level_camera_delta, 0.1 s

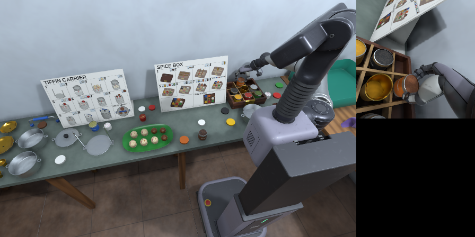R 394 824 978, 0 100 0, -88 0 47, 40, tips 13 13 104, 20 65 105, 5 65 105, -8 36 47. Base. Camera 916, -2 78 62, 100 2 0

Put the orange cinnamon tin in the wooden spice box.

R500522499500500500485t501515498i499492499m500494499r500500500
